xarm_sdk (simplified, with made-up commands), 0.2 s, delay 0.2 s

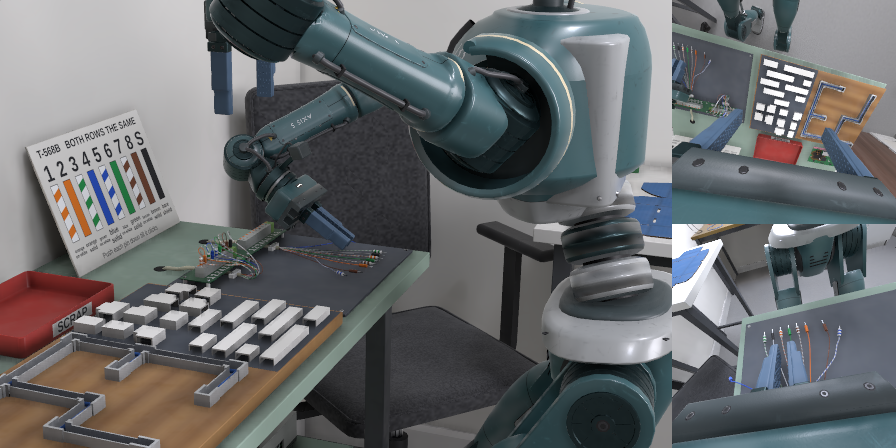R 358 -166 833, -83 2 -55, 2 100 0, 11. L 353 200 1126, 0 0 -100, 0 100 0, 110. Base. Camera -212 1418 1376, 33 -90 -29, -94 -35 1
right.set_servo_cartesian([358.1, -166.1, 833.2, 179.9, -56.6, 178.8])
right.set_gripper_position(82)
left.set_servo_cartesian([353.5, 199.8, 1125.8, -180.0, 0.0, -179.9])
left.set_gripper_position(850)
base.move(0.0, 0.0, 0.0)

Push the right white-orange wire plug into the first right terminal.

right.set_servo_cartesian([333.8, -167.1, 829.7, 179.5, -59.0, 179.1])
right.set_gripper_position(68)
left.set_servo_cartesian([353.8, 199.8, 1125.7, -180.0, 0.0, -179.9])
base.move(-0.2, -0.1, 0.0)
